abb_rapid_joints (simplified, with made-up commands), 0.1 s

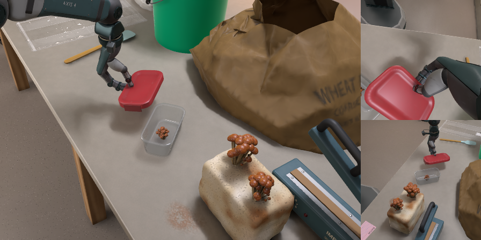R joints -16 72 48 58 -112, 714 149 88, 40 -47 -79, -46 64 -61, 11, tips 15 34 124, 21 60 125, 4 60 125. Torso joints 693. Camera 212 -624 814, 50 53 -69, 75 -66 3
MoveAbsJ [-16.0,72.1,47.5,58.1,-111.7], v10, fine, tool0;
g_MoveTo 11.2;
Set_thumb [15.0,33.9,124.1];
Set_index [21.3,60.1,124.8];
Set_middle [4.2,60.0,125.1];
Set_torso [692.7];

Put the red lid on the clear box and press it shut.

MoveAbsJ [-12.3,69.7,50.5,58.4,-113.9], v300, fine, tool0;
g_MoveTo 0.0;
Set_thumb [16.1,39.0,122.6];
Set_index [21.1,57.2,124.5];
Set_middle [4.3,58.4,124.5];
